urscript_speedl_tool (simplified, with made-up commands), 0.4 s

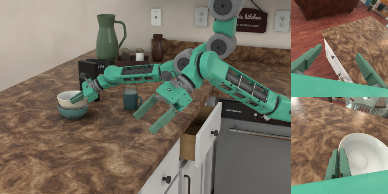R -362 696 1848, -85 52 -2, -20 -30 93, 6. L -3 480 1111, -73 60 -32, -41 0 91, 104. Base. Camera 798, 0 34 94, 100 1 0

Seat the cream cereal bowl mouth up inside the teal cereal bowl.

right: speedl(in_tool([-0.045, -0.018, 0.030, 0.01, 0.00, 0.00]), a=5)
right: rq_move(254)
left: speedl(in_tool([0.000, 0.000, 0.000, 0.00, 0.00, 0.00]), a=5)
left: rq_move(0)
set_base([0.000, 0.000, 0.000])
